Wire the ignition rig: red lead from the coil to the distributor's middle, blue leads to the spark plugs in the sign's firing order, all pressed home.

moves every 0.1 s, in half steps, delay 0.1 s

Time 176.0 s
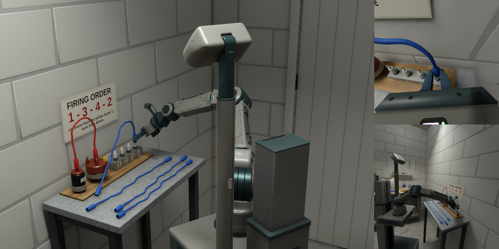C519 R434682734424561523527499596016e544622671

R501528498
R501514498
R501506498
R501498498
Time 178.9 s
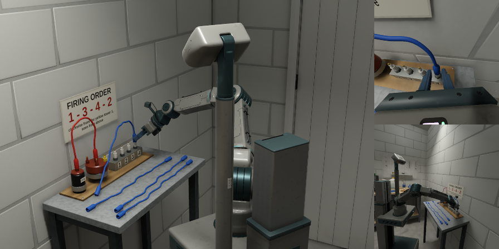C519 R438679732427565521528500596025e546617668

R550472441484514495500
R513488410471524490500
R473508387460534486500
R453518378454540483500
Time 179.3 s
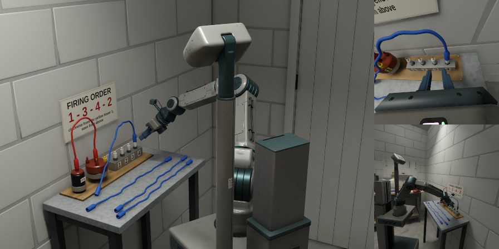C519 R441677714434572520544517588025e544601655

R452516375454540483500
R454514376454540483500
R451516377454540483500
R451516377454540483500
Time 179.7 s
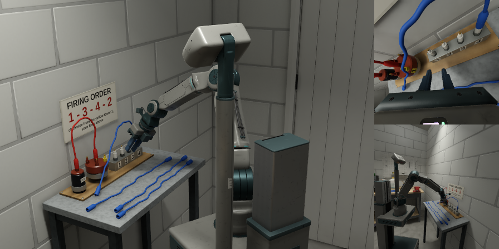C519 R429680687447584510570537561025e525590639

R452516375456540484500
R452514375456540484500
R454512381456538484500
R459510395461532487500
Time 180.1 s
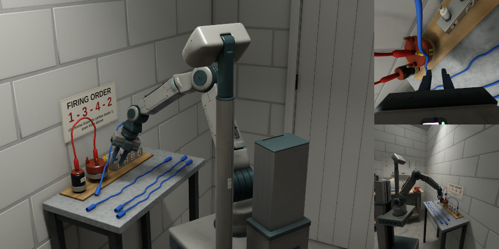C519 R418684661457590495587543523025e512588631

R467510414469528489500
R475506439479520492500
R484504460486512496500e489506503
R494502483492506498500
